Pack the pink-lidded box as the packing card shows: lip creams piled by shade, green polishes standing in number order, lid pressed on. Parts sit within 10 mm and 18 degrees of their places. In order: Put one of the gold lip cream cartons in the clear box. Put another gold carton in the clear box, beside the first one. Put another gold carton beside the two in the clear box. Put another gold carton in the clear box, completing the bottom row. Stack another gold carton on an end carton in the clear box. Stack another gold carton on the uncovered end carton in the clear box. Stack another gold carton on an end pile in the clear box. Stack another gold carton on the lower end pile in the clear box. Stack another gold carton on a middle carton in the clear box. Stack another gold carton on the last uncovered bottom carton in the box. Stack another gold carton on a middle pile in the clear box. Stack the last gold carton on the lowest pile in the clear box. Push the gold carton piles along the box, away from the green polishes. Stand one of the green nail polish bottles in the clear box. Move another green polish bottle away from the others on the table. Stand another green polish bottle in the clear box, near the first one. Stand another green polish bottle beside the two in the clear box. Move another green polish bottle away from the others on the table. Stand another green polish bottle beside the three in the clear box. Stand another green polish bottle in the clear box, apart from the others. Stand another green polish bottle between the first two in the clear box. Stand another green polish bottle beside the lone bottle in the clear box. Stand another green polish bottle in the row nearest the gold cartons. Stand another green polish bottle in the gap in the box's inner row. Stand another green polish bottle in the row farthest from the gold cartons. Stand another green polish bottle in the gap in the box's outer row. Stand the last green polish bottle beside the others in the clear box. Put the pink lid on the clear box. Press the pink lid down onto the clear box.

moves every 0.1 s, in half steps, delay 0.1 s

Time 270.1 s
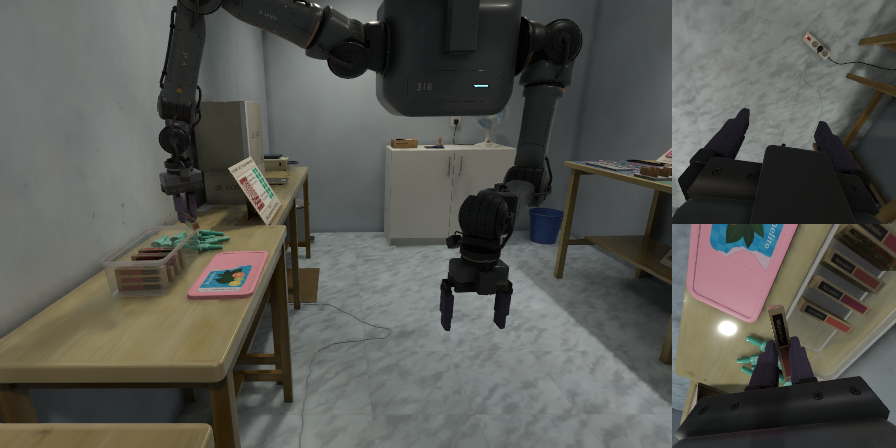C517 R395569494499600507428504430020e431437465 L562599410500600500400500495094e616547483

R460502400493420495500
R463500409494426497500
R469498426496442500500
R478500445496458500500
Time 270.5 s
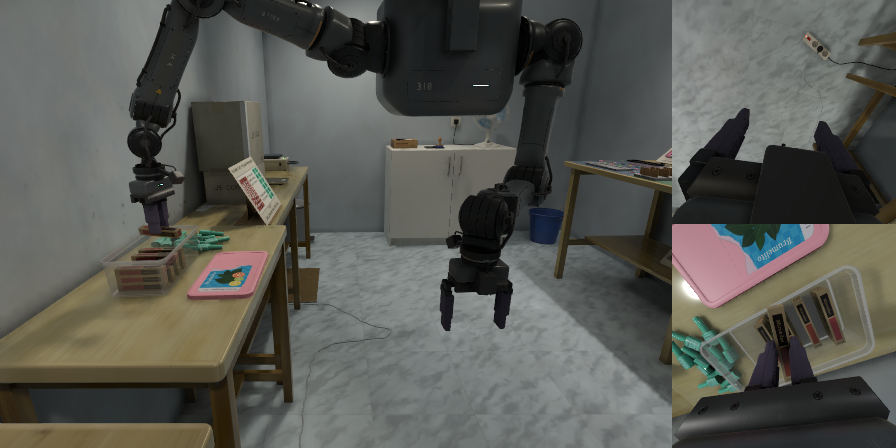C517 R387570475500600502475502403020e433440458 L562599410500600500400500495094e616546483

R488500468496474500500
R494500487498486500500
R497500494
hold
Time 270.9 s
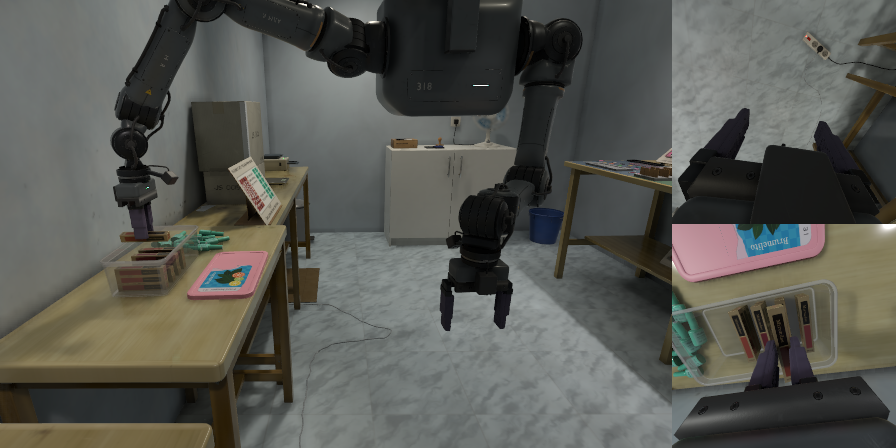C517 R382570464500600500504500400020e433442457 L562599410500600500400500495094e616546483

hold
hold
hold
R500514498
R500530496e486518516
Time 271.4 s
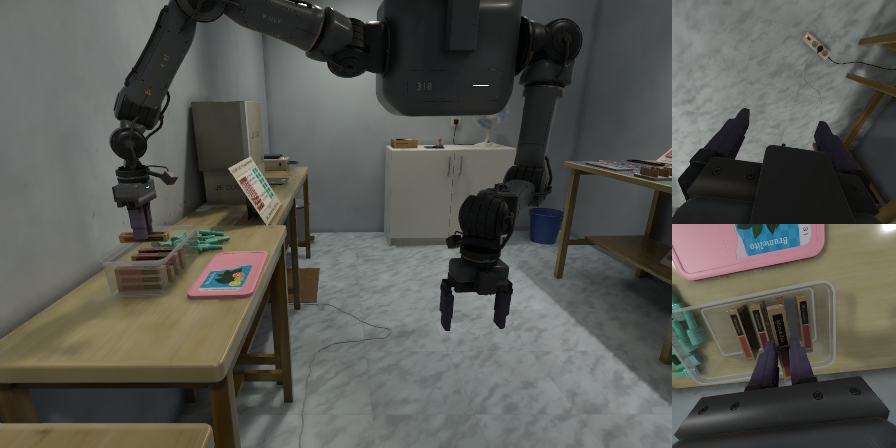C517 R382570464500600500504500400020e433442457 L562599410500600500400500495094e616546483

R500550496e481530522
R500562498e479538528
R500554500e480534528
R500538500e487522523
